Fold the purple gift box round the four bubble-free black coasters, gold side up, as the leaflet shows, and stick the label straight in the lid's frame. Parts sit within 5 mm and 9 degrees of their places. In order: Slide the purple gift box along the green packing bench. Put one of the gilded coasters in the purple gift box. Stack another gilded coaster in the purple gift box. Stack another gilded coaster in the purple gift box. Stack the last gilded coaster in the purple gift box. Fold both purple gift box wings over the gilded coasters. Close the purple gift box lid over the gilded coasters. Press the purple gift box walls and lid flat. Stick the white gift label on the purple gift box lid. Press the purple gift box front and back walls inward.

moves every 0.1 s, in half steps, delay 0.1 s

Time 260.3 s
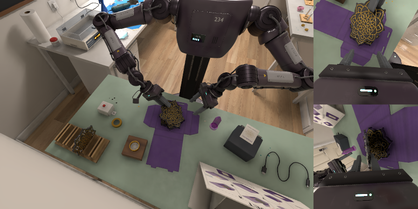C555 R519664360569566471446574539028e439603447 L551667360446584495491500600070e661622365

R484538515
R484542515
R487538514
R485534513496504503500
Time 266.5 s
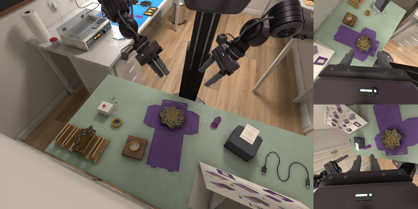C555 R514612363562567459445574538028e438539455 L552613359446584494488500599070e662568366

B503484546
B504481555
B505478563
B505476569
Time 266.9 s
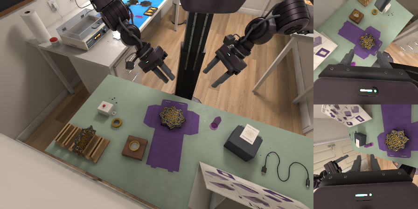C555 R520612355567567469440574529028e431539437 L558613358447584486474500596070e665568380

B505475573
B506474575
B506474576
B506475575
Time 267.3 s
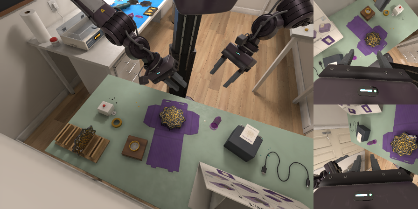C555 R530612346573567485435574515028e426539406 L567613357452584474453500588070e667568402

B505476571
B505477565
B504480559
B504483551
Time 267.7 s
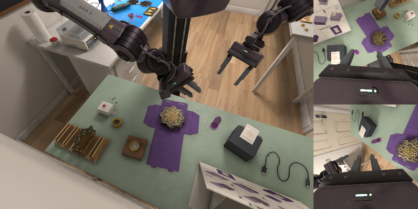C555 R542612339574567501433574500028e428539375 L576613358458584465435500576070e664568424

B503486540
B502490529
B501494518
R500498504498500499500
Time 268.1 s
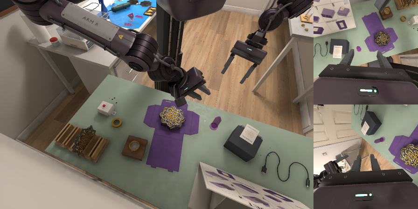C555 R550612337574567509433574493028e432539358 L581613359463584460427500568070e660568437

hold
R501498503
hold
hold
